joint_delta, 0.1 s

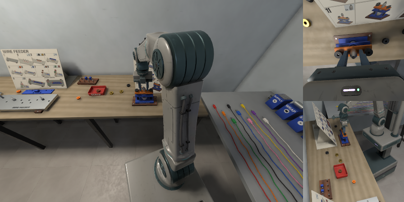R joints -2 11 -2 105 0 64 18, 501 -1 120, 0 0 -100, -31 -95 0, 35. Torso joints 344. Camera -1 123 555, 64 -23 -73, -33 -94 0

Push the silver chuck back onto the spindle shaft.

R500487500469499543501500
